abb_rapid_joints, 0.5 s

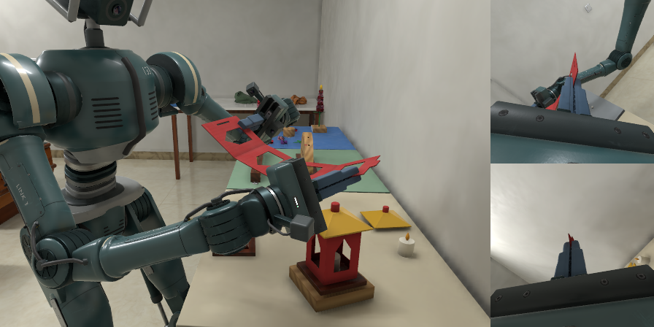R joints 36 7 -19 80 -80 35 2, 638 -13 324, 57 78 24, 38 0 -93, 1. L joints 24 46 -19 121 -54 53 -108, 381 78 359, 3 -100 1, -60 -3 -80, 1. Torso joints 383. Base. Camera 787 -539 510, -52 80 -30, 84 54 -1
T_ROB_R: MoveAbsJ [35.8,6.9,-18.6,80.1,-80.5,34.7,1.6], vmax, fine, tool0;
T_ROB_R: g_MoveTo 1.2;
T_ROB_L: MoveAbsJ [23.9,45.8,-19.3,121.2,-53.7,53.4,-108.1], vmax, fine, tool0;
T_ROB_L: g_MoveTo 0.9;
Set_torso [382.9];
Set_base [0.0,0.0,0.0];

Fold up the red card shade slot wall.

T_ROB_R: MoveAbsJ [36.3,0.5,-10.8,74.5,-70.3,43.8,-25.3], vmax, fine, tool0;
T_ROB_R: g_MoveTo 0.0;
T_ROB_L: MoveAbsJ [39.6,47.5,-27.0,114.2,-48.4,52.2,-76.2], vmax, fine, tool0;
T_ROB_L: g_MoveTo 0.2;
Set_base [-0.1,0.0,0.0];
